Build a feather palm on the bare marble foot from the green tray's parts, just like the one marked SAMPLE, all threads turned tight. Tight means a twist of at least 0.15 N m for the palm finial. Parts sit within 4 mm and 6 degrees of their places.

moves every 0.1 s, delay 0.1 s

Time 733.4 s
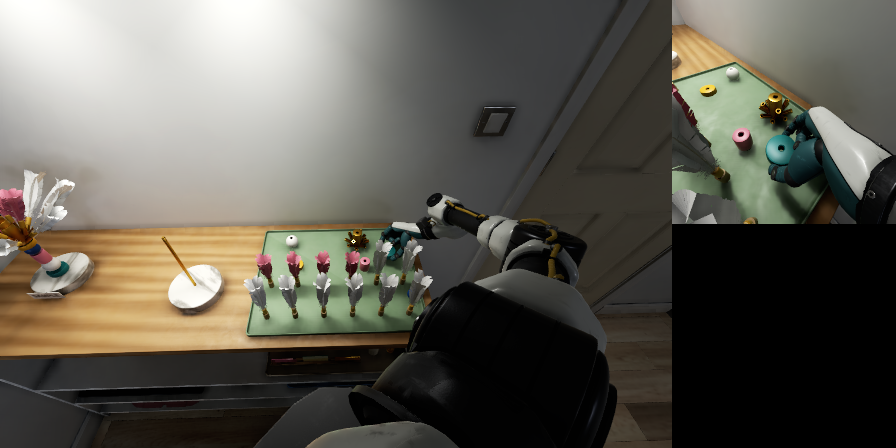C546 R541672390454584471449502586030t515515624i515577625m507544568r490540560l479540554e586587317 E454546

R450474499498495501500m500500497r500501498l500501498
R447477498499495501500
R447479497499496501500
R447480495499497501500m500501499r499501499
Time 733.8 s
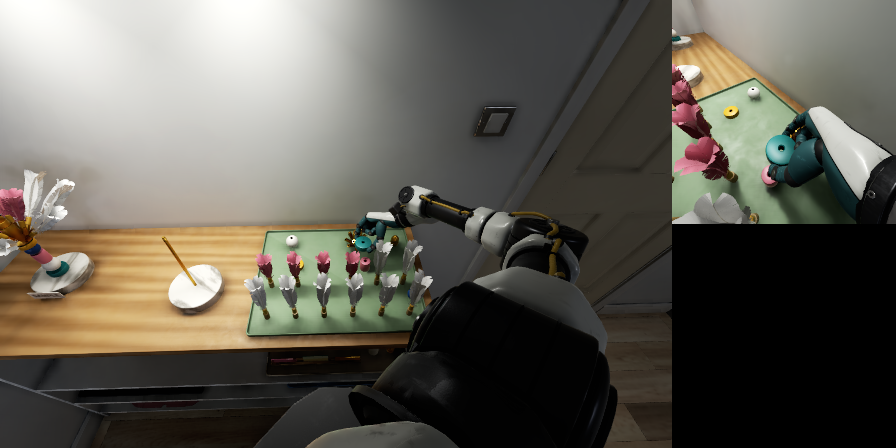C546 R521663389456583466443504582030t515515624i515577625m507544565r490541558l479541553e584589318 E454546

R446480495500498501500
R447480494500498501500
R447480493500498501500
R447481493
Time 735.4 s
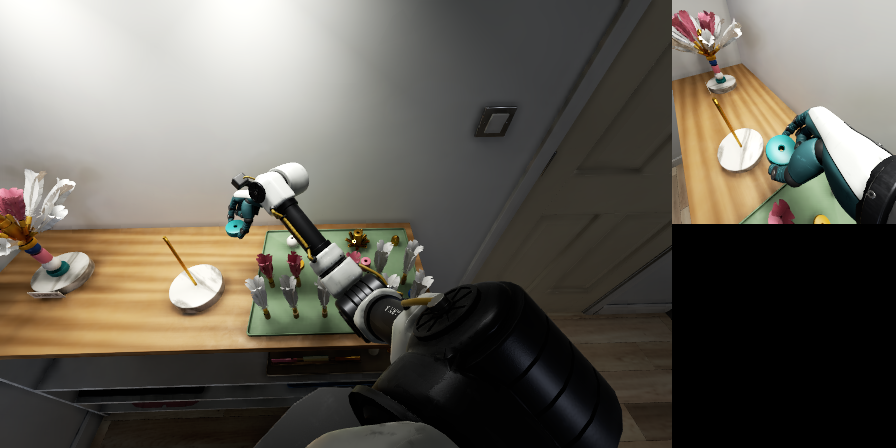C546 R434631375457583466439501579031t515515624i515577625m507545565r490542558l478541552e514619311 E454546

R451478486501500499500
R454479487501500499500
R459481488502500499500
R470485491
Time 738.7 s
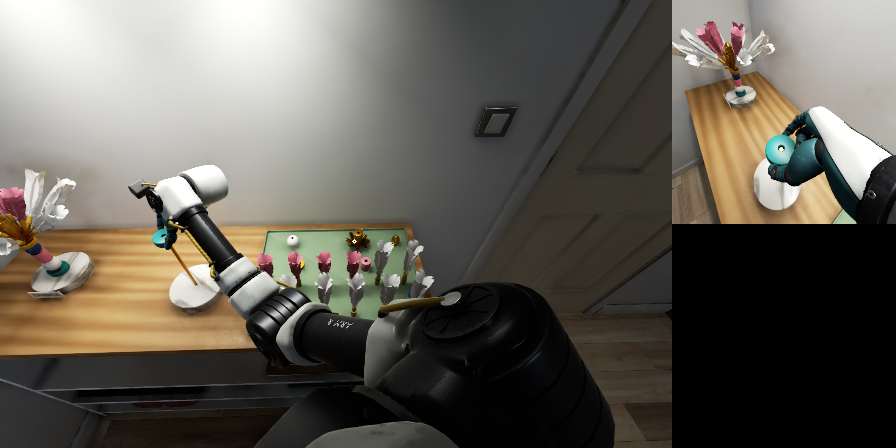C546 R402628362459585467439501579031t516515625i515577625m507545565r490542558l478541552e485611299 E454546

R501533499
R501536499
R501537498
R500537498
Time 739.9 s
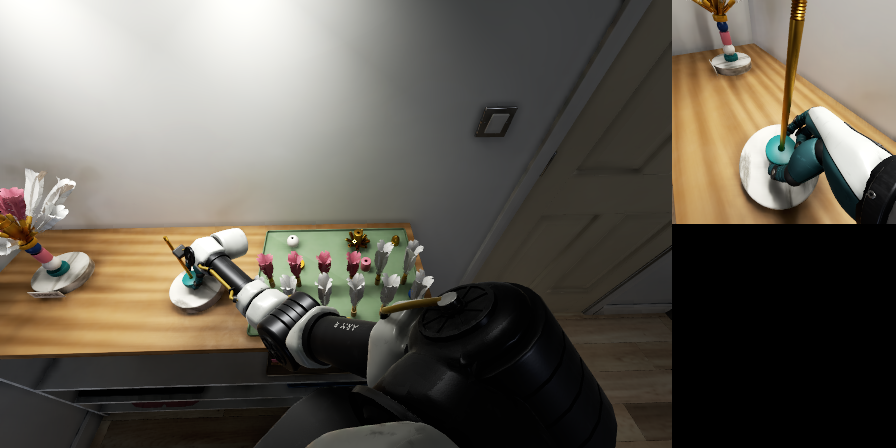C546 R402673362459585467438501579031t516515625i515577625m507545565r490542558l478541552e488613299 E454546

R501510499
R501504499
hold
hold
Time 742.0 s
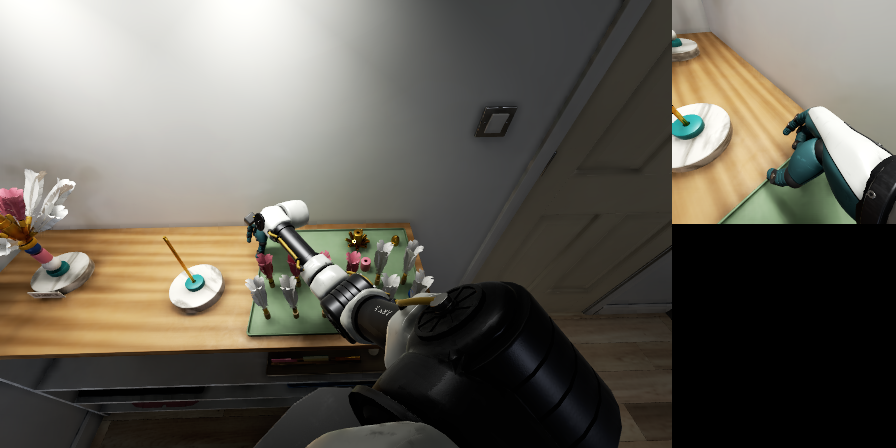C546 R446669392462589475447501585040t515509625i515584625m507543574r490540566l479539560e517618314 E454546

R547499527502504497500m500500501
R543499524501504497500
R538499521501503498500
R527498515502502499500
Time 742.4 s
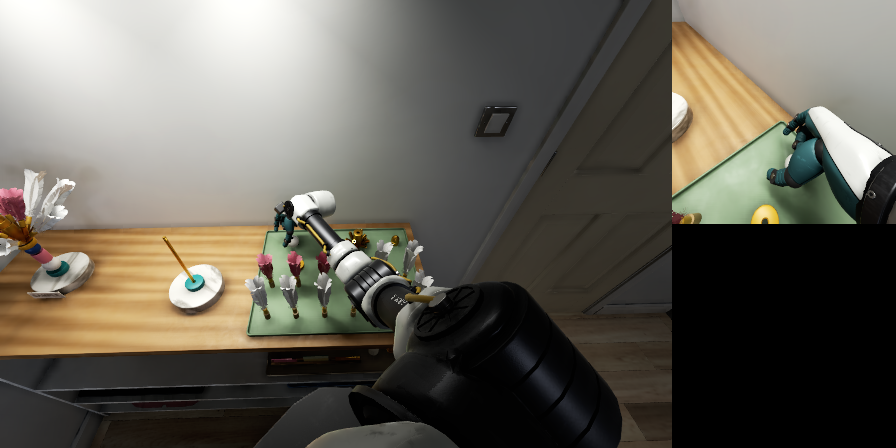C546 R464669403464591479452501588040t515509625i515584625m507543574r490540566l479539560e526615319 E454546

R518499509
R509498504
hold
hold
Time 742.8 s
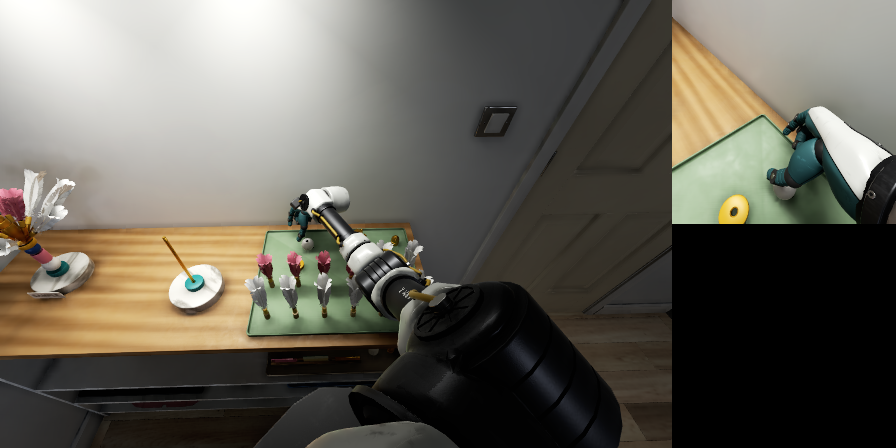C546 R471669407464591481453500588040t515509625i515584625m506543575r490540566l479539560e529613321 E454546

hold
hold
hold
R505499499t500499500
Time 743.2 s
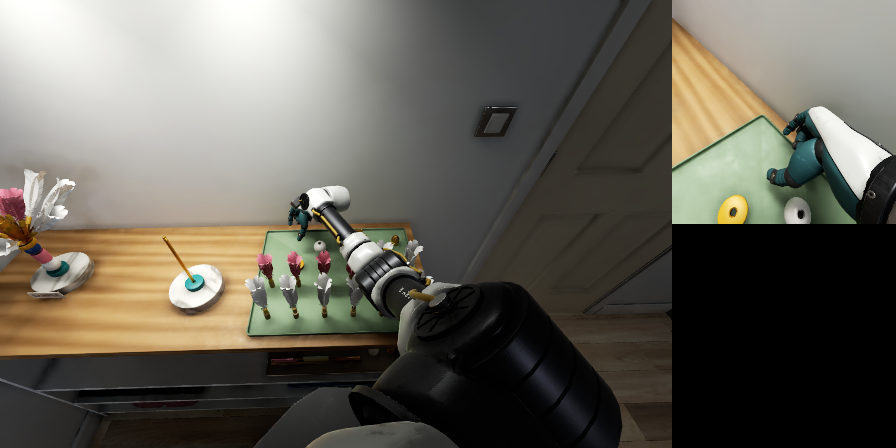C546 R471669407464591481453500588040t515509625i515584625m507543575r490540566l479539560e529613321 E454546

R511499501t500504500i500495500m500500499r500500499l500500499
R520499503500501500500t500502500i500498500m499500500r500501500l500499500
R525500505t500503500i500496500m500500499r500500499l500500499
R525505504i500501500m500500501r500500501l500500501
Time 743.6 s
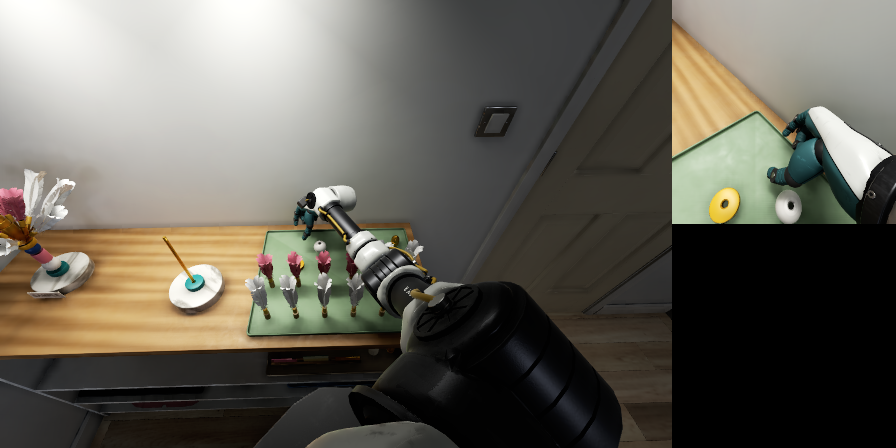C546 R480670409464591481453500589036t515511625i515581625m506543574r490540566l478539559e534613322 E454546

R520510503m501500500
R511515500m500500501
R503517499
R498516497t500499500
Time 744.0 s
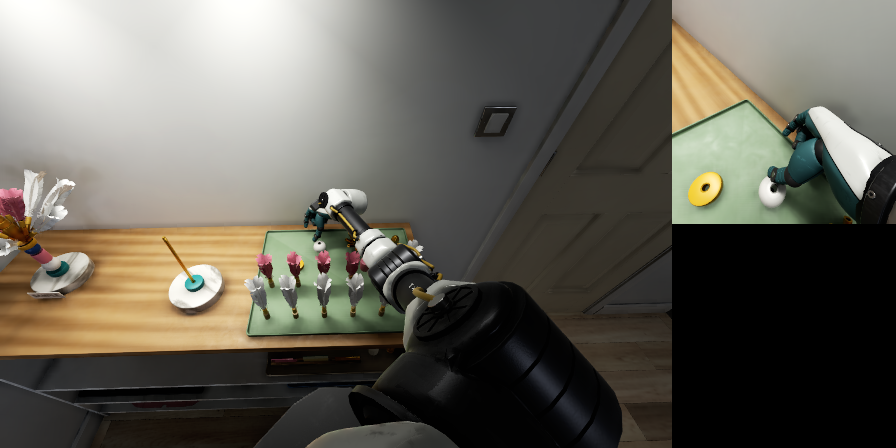C546 R484677410464591481453500588036t515512625i515582625m506543575r490540566l478539560e533611323 E454546

R497513497
R498509497m500500499
R499504498
R500500498
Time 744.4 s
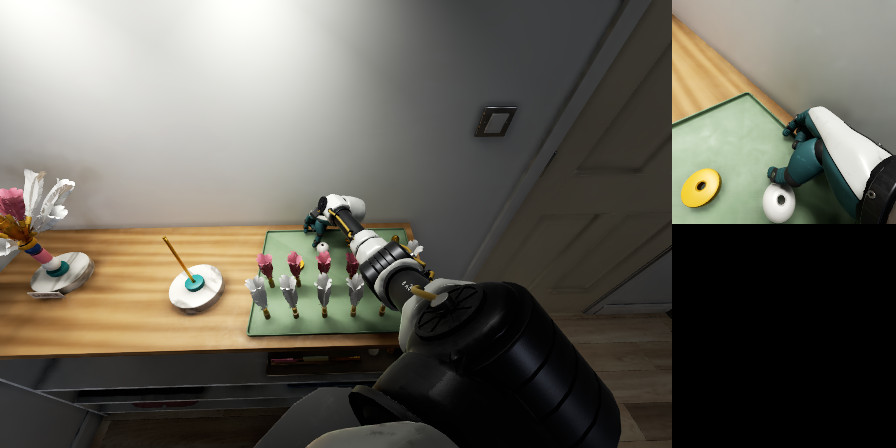C546 R483681410464591481453500588037t515511625i515582625m506543574r490540566l478539560e530610324 E454546

hold
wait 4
R499497498
hold
hold
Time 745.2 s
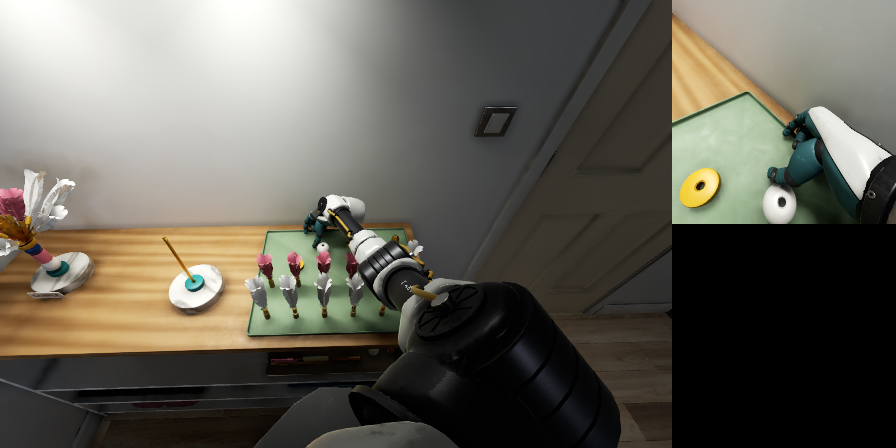C546 R483682410464591481453500589037t515511625i515582625m506543574r490540566l478539560e530610324 E454546

hold
Rt500504500i500495500
hold
Rt500504500i500495500
Rt500504500i500495500
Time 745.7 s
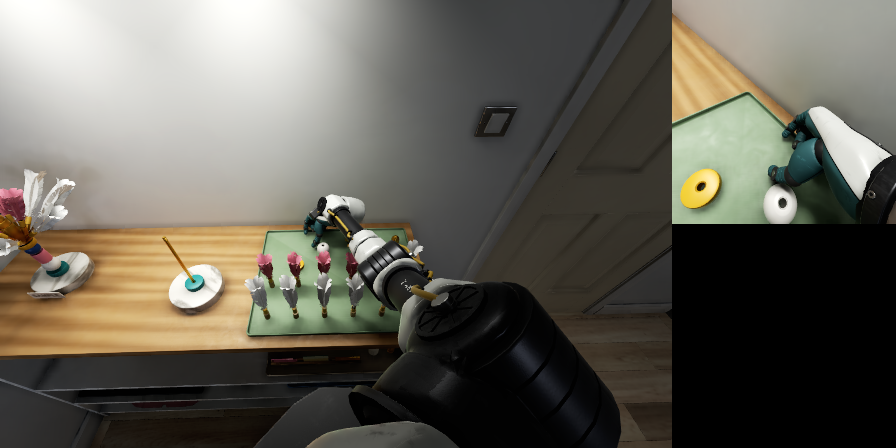C546 R483681410464591481453500588031t515515625i515578625m506543574r490540566l478539560e530610324 E454546

Rt500504500i500495500
Rt500504500i500495500
Rt500504500i500495500
Rt500505500i500495500
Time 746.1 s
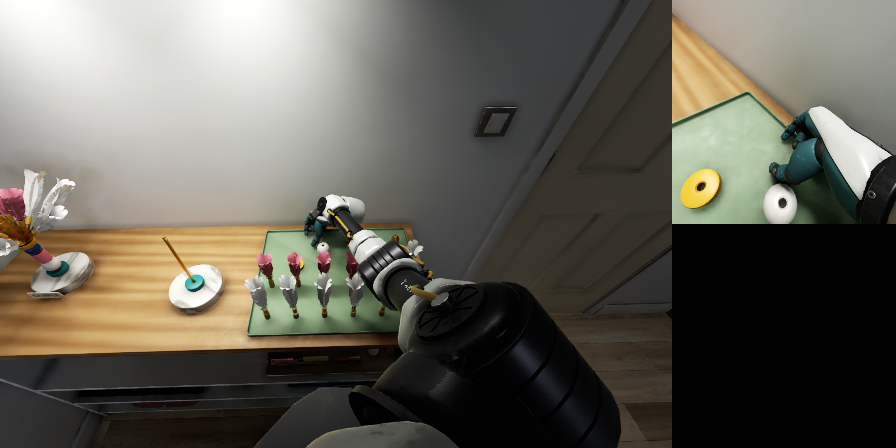C546 R483681410464591481453500589024t515519625i515572626m506543574r490540566l478539560e530610324 E454546

Rt500505500i500495500
Rt500505500i500495500
Rt500505500i500495500
Rt500506500i500495500
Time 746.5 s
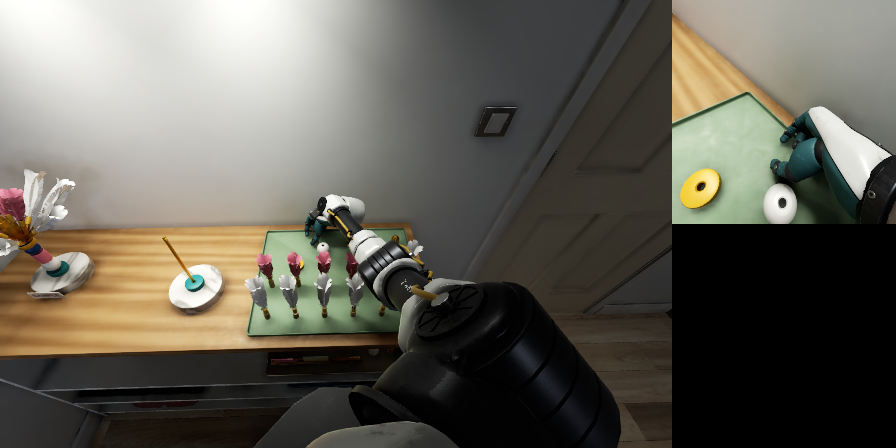C546 R483681410464591481453500589015t515524625i516566626m506543574r490540566l478539560e530610324 E454546

Rt500506500i500494500
Rt500506500i500494500
Rt500505500i500494500
Rt500506500i501494500
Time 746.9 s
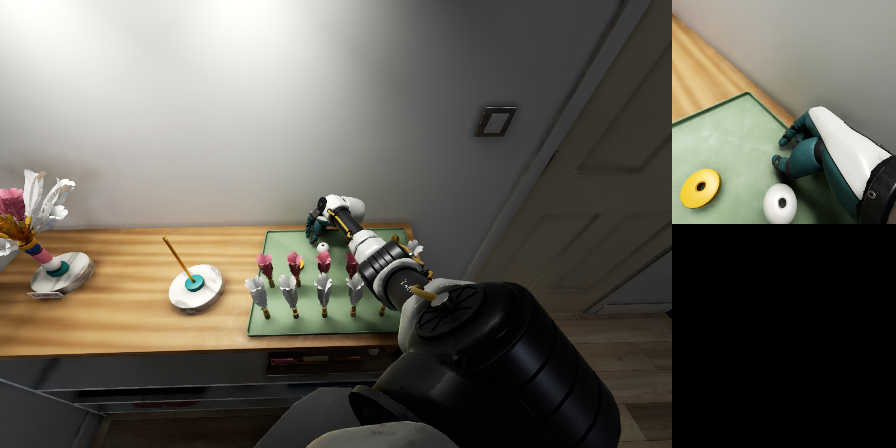C546 R483681410464591481453500589005t515531625i516560626m506543574r490540566l478539560e530610324 E454546

Rt500506500i501494500
Rt500506500i501494500
Rt500506499i501494499
Rt499506499i500496499
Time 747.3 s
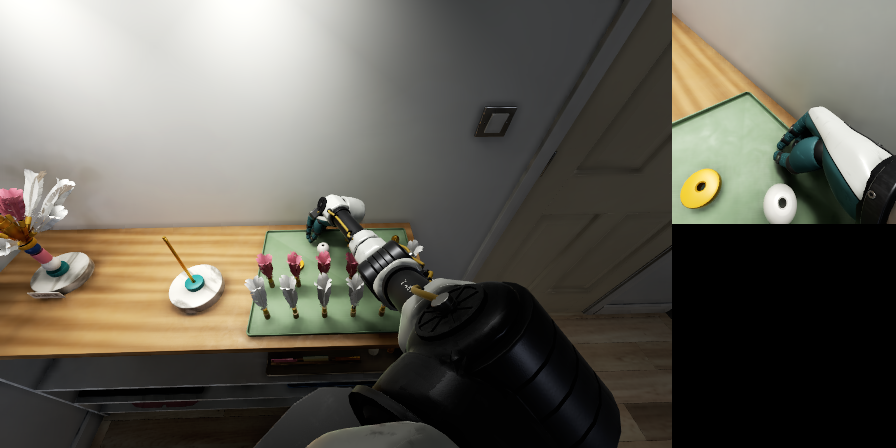C546 R483681410464591481453500589000t515539625i517552626m506543574r490540566l478539560e530610324 E454546

R500496498t500503499i500496499
R499492497t501506498i501493498m500500498r500500498l501500498
R496487495500499499500t501504498i501494498m500500497r500500497l501500497
R489480493500498499500t500504499m500500497r500500497
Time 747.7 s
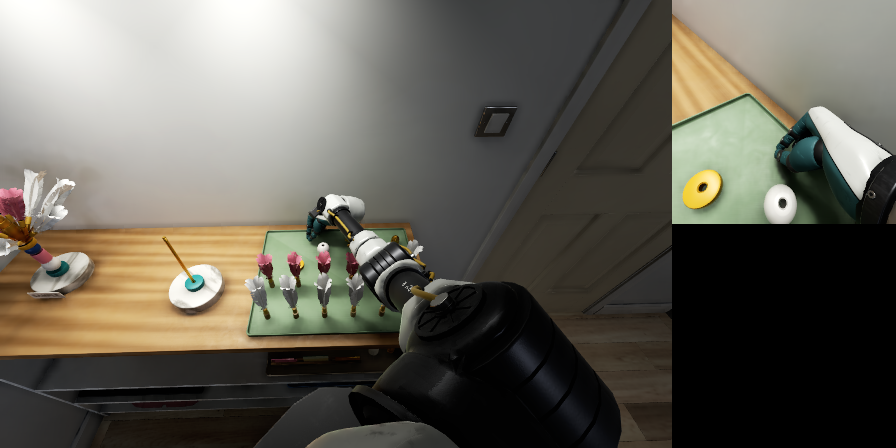C546 R482679409465592481453501588000t515539624i517550625m506543572r490540565l479539558e531612323 E454546

R480474490500497500500t500505499m500500497r500500497l500500497
R471470486500495500500i500498500r500501498l500501498
R464468483500494500500t500506499i500501500m500500499r500501499l500500499
R460468481499494500500t500505499i500501500m500500502r500500501l500500501
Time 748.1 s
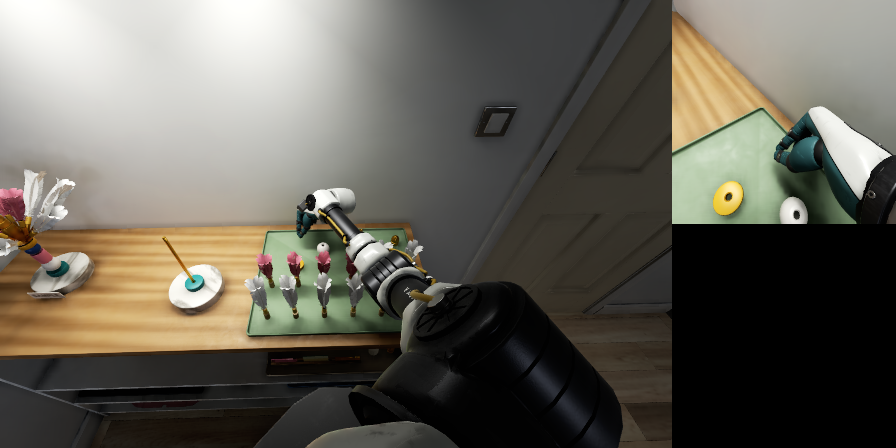C546 R471668404466592479448501585000t515539625i517551625m506543570r490541562l479540556e530614320 E454546

R459469480499495500500t501506498i501496498m500500501r500500501l500500501
R458469479500495501500m500500499r500500499l500501500
R459469479500494501500r500501498
R460469478500494500500i501495499l501500499
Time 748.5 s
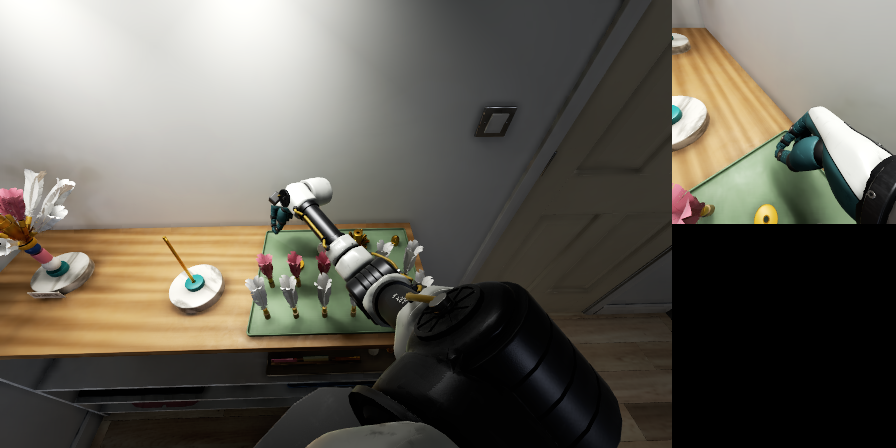C546 R454656396468591475441501581000t515541624i517552625m506543569r490541562l478540556e522616318 E454546

R460469478500495500500t500504499m500500499
R460469478500495500500
R460468478500495500500l500500499
R460469477500495500500
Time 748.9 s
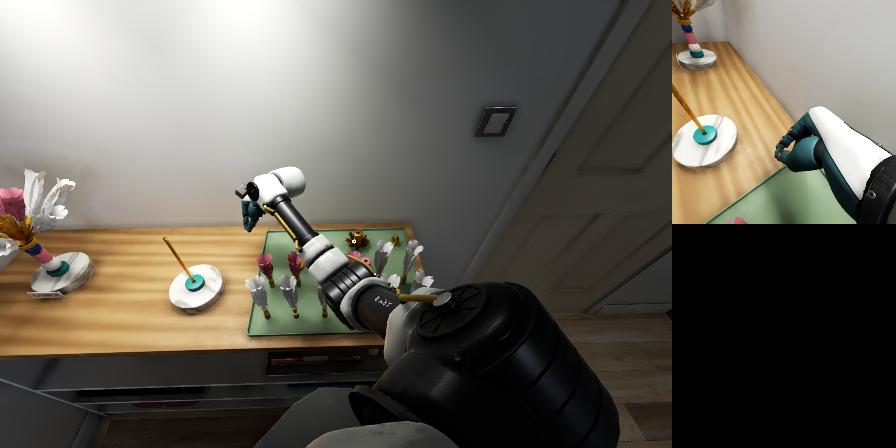C546 R437644387470591473436501576000t515540624i517551626m506543569r490541561l479540556e510614315 E454546

R460469476500496500500
R460468476500496500500i500496498
R461468476500495500500
R461468476500495500500
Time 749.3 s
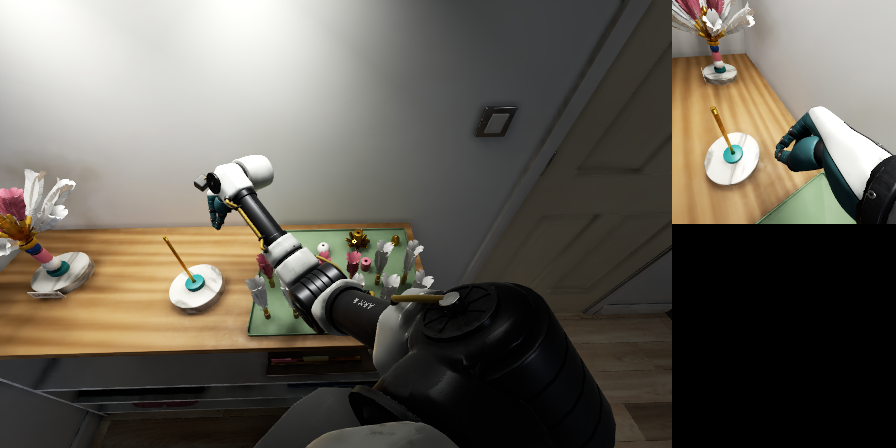C546 R421631378471591471431501572000t515540624i517551625m506543569r490541561l479540555e496610312 E454546

R464470477501495500500
R467473479501496500500i501496499
R474478483500497500500t500504498
R482484487500498501500i501496499
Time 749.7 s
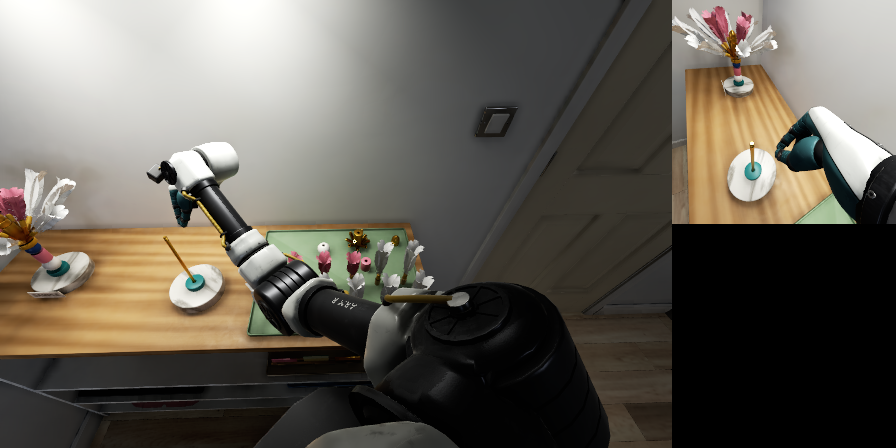C546 R407620370473592470426501568000t514541624i517552626m506543569r490541561l479540555e484604308 E454546

R490490492
Rt501503499
R500497498500500500500
hold
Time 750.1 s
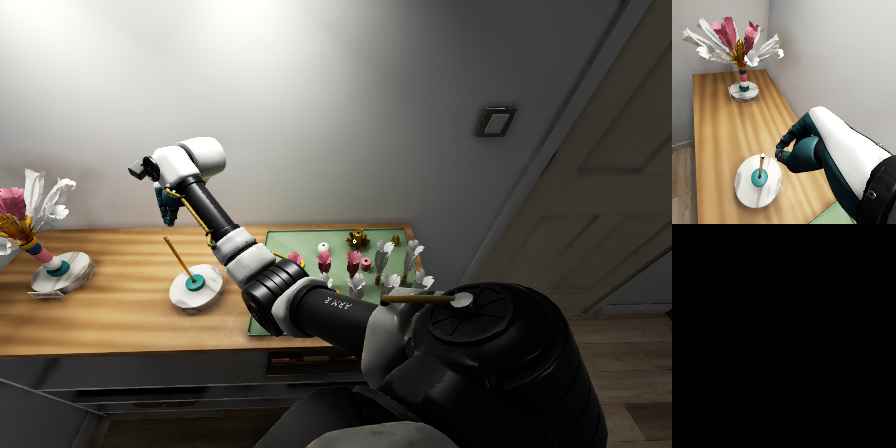C546 R405619368473591470426500567000t515540624i517552626m506543569r490541561l479540555e482602308 E454546

Ri501497499
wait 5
R500499499
hold
hold
hold
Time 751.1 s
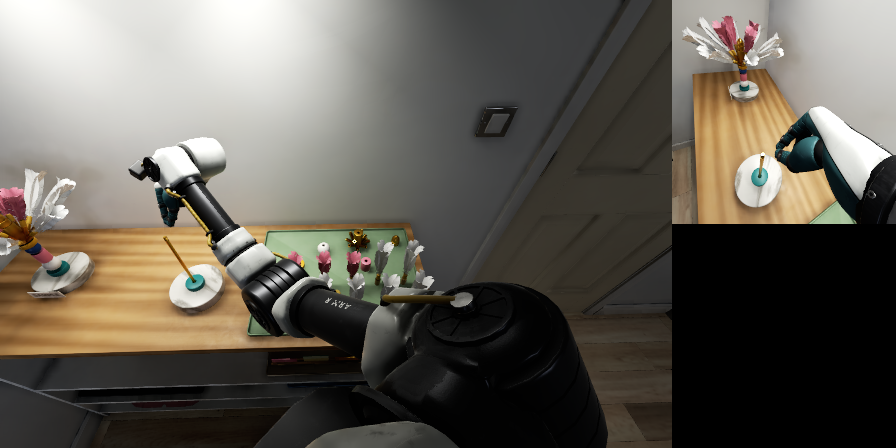C546 R405619368473591470426500567000t515540624i518552626m506543569r490541561l479540555e483602308 E454546

R506501501t500500499i500500499
R513506504t500487501i499513502m500500502r500500502l500500502
R524513509499501501500t500473501i498528502m500500505r500499504l500499504
R534519513t500471500i498530500m500500506r500499505
R542523517498502502500m500500504r500499503
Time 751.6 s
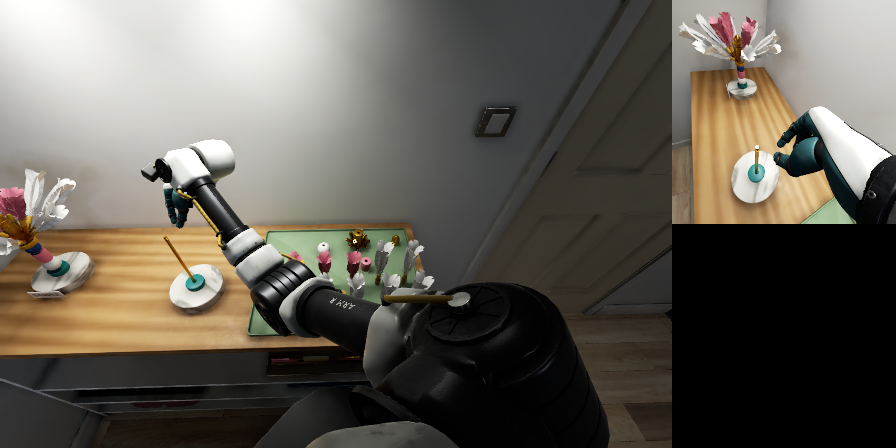C546 R412623371472591469427500568018t515524625i516570628m506543572r490541564l478539558e490607310 E454546

R546525517498502502500t500491499l501500501
R547525517498502502500i499502499
R547526517498502501500
R547525517498502501500t500501500
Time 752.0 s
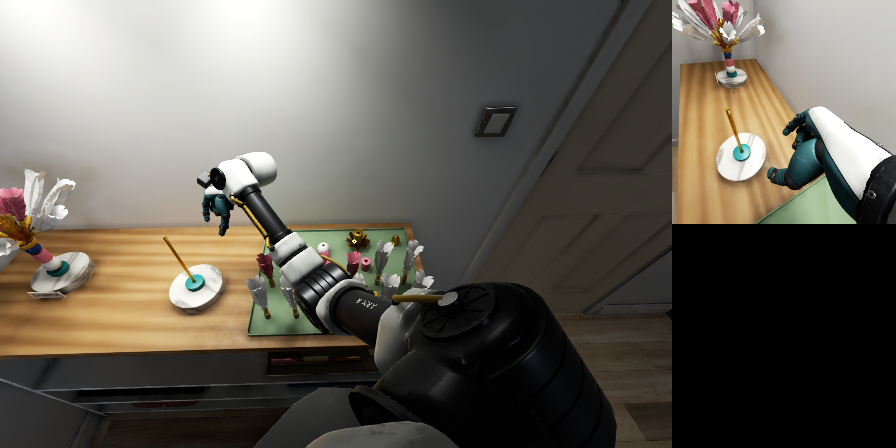C546 R431634379469589468429500570038t515510624i515583625m506543574r490540566l479539559e508614314 E454546

R547525516499502501500
R548525516499502502500i500499500
R548525516499502502500
R549524516498503502500
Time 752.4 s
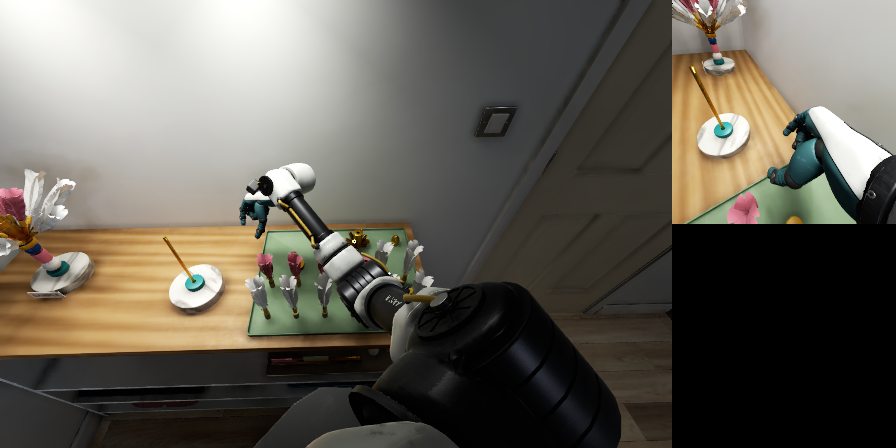C546 R453647387466588467431500572037t515511624i515582625m506543574r490540566l479539559e527616318 E454546

R549524515
R550524514499503501500
R550524514499503501500
R549524513499503502500
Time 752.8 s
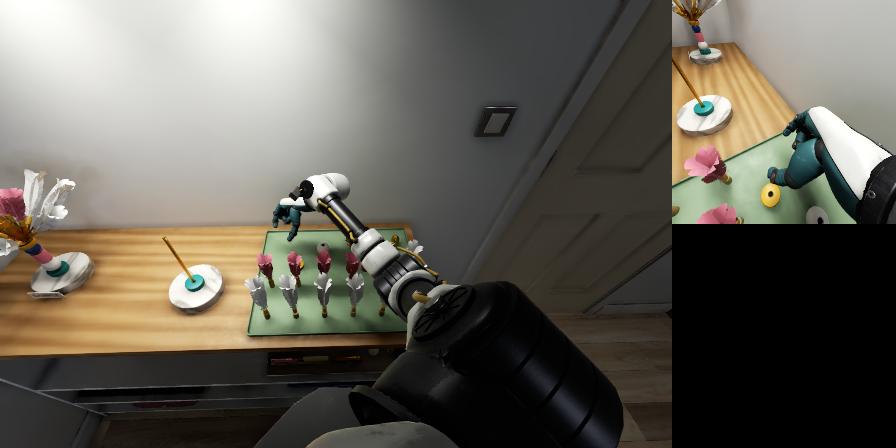C546 R471656393463587466433501575037t515511624i515582625m506543574r490540566l479539559e543613320 E454546

R549523512499503502500
R546521510499504501500
R541518509500504501500
R531513506
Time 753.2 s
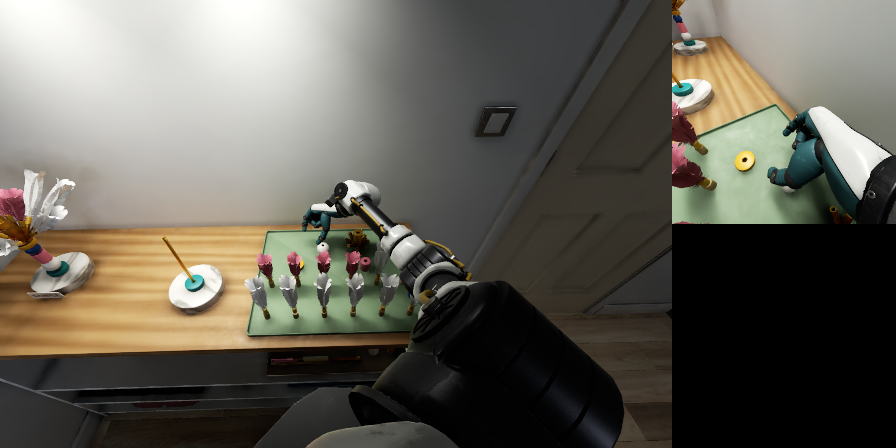C546 R492667399459585467438500578037t515511624i515582625m506543574r490540566l479539559e552609322 E454546

R520507503500501500500
R509502501
hold
hold
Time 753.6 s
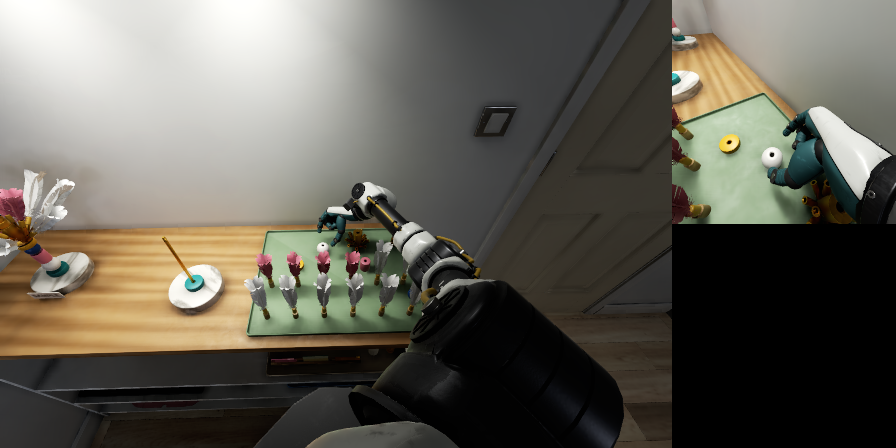C546 R498670400458585467438500579037t515511624i515582625m506543574r490540566l479539559e553608323 E454546

hold
hold
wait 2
R498502497t500504500i500497500
R497507496t501508500i501492500m500500497r500501498l500500498
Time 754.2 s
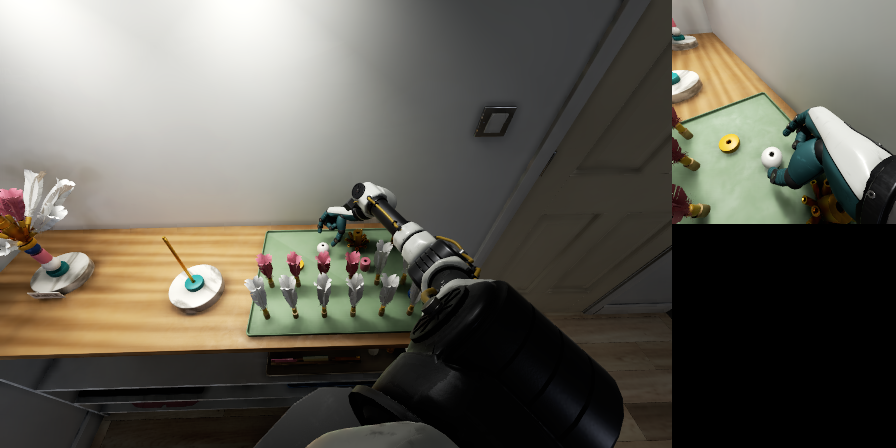C546 R497670400458585467438500579036t515511624i515582625m506543574r490540566l479539559e553608323 E454546

R496513495t500503500i500497500m500500499r499500500l500500501
R495517495t500499500i500502500m500500501r500500501l500500501
R494519495500501500500m500500502
R495516495i500503500
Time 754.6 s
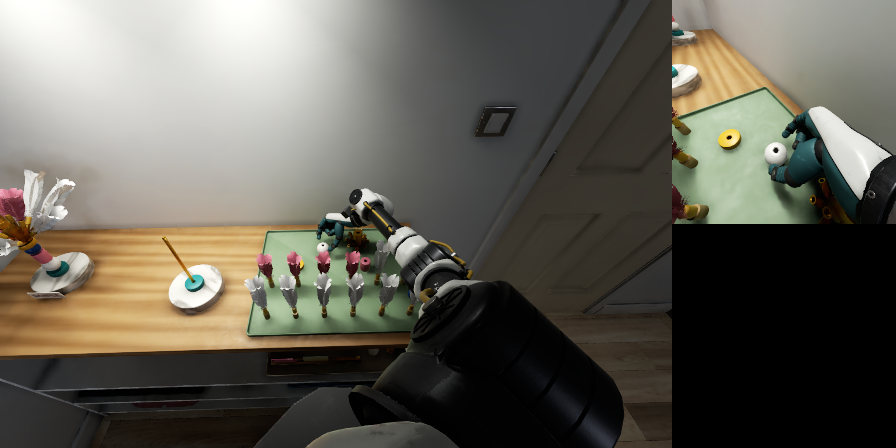C546 R495678399458585467439500579034t515513624i515581625m506543574r490540566l479539560e548610322 E454546

R497511496
R498506497
hold
hold
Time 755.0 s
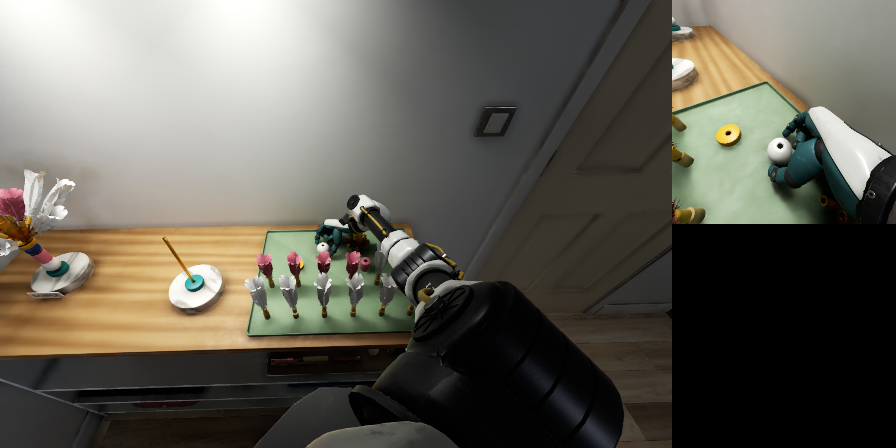C546 R494681398458585468439500579034t515513624i515581625m506543574r490540566l479539560e546611322 E454546

hold
Rt500505500i500495500
hold
Rt500505500i500495500
Rt500504500i500495500
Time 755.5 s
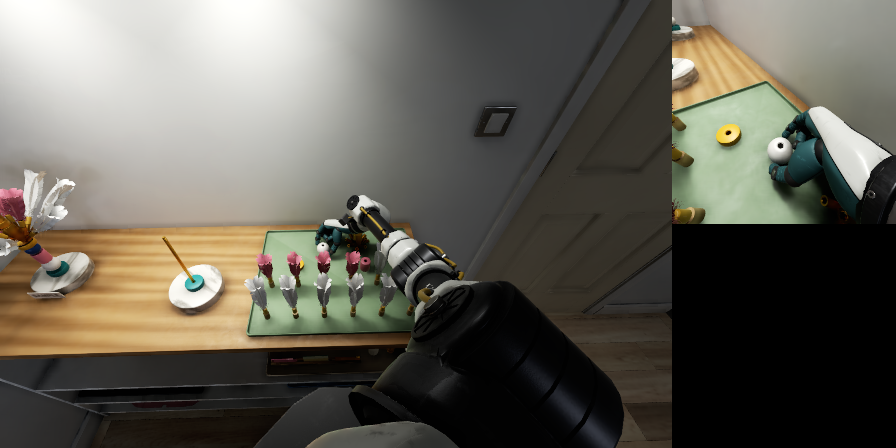C546 R494681398458585468439500579028t515517624i515576625m506543574r490540566l479539560e546611322 E454546

Ri500495500
Rt500503500i500495500
Rt500503500i500495500
Rt500502500i500497500m500500499r500500499
Rt500507499i500494499m500500497r500500497l500500498
hold
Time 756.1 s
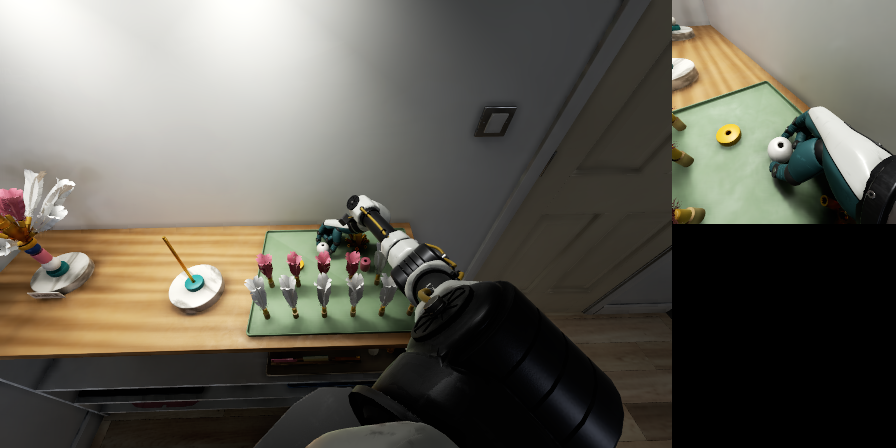C546 R494681398458585468439500579023t515519624i515572626m506543573r490540565l479539559e546611322 E454546

R499496498t501509499i501492498m500500497r500500497l501500497
R498493498m500500497r500500497
R494487497m500500497l501501497
R486479496m500500497r500500497
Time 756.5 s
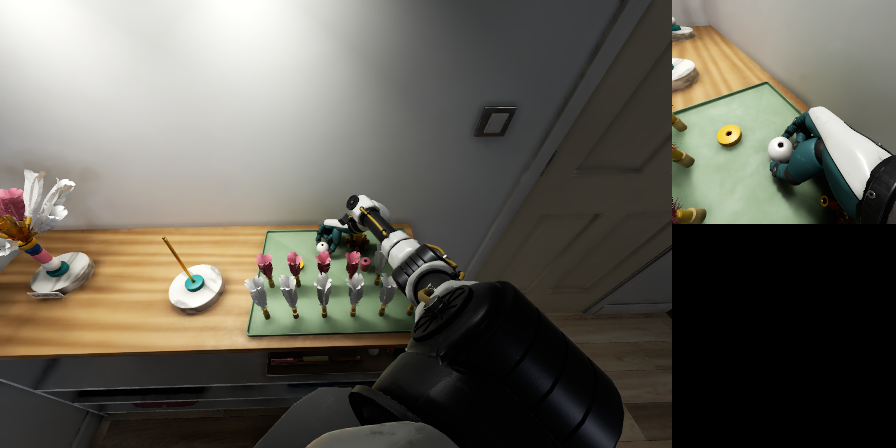C546 R493679398458585468439500579022t515520624i515571625m506543569r491540562l479539556e547611322 E454546

R476473493499499500500
R466470491t500507499m500500497r500501497l500500498
R458469488499499500500
R454469487500499500500
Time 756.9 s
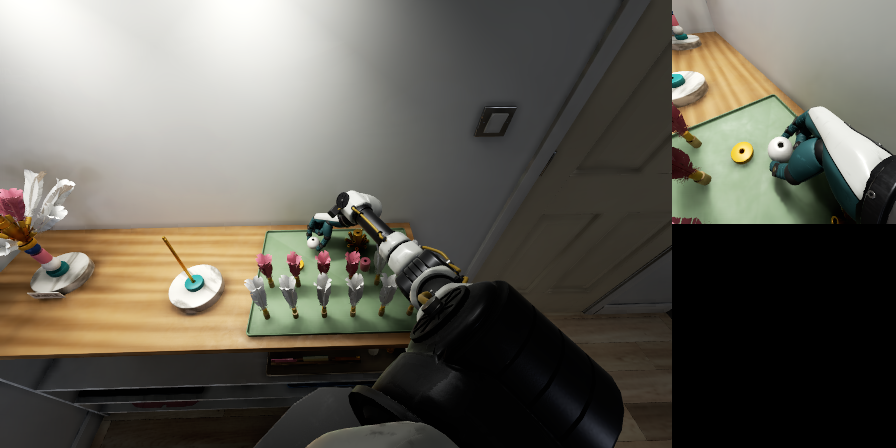C546 R483670395459585466438501579022t515520624i515571625m507543567r491540559l479540554e546614319 E454546

R453469486500499500500m500501498r499501499l500501499
R453469486
R454469485
R454469484
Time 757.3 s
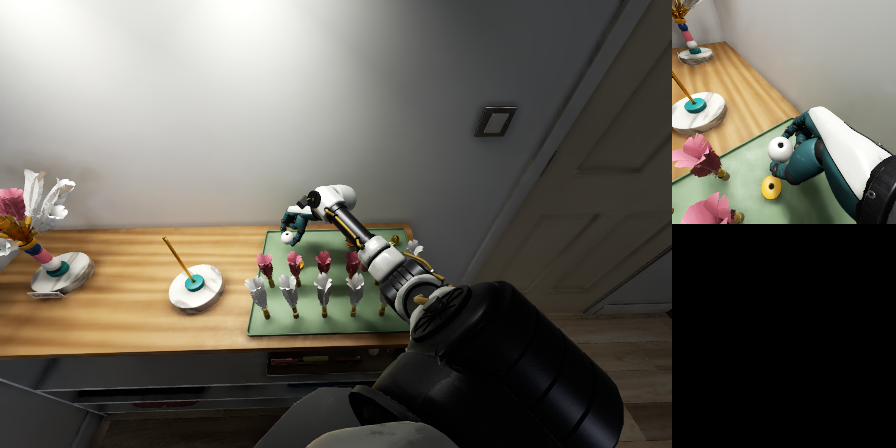C546 R464657390459585466437501578023t515520624i515571625m507544564r490541558l479541553e536617317 E454546

R454469484
R455469484
R455469483
R455469482
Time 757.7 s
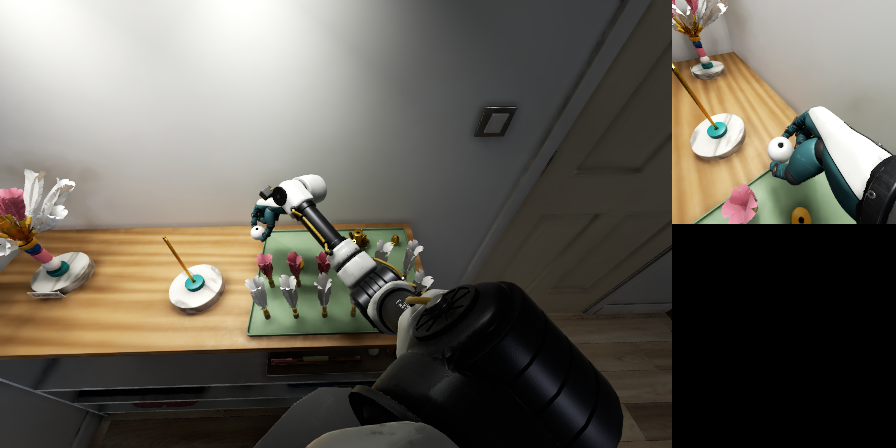C546 R445645384459585466437501578023t515520624i515571625m507544564r490541558l479541553e521618314 E454546

R455469482
R456469482501500500500
R456469481501501500500
R455468481
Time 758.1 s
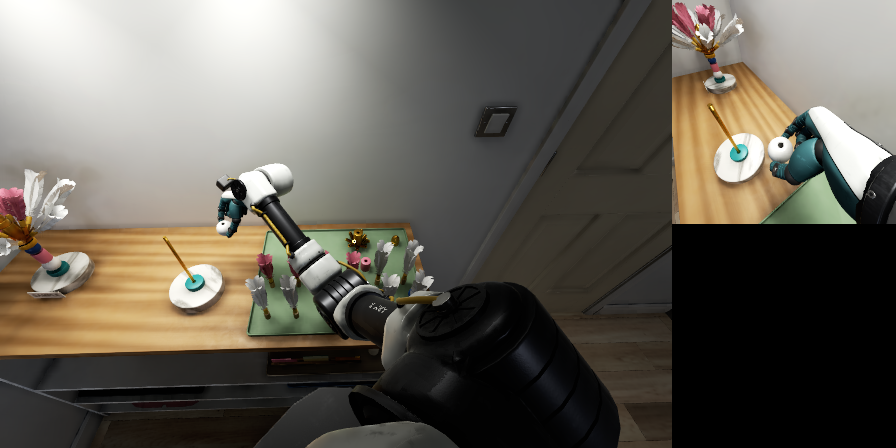C546 R426633377459585466438501578023t515520624i515571625m507544564r490541558l479541553e503615310 E454546

R458470481
R462472483
R470477486501501500500
R479483489
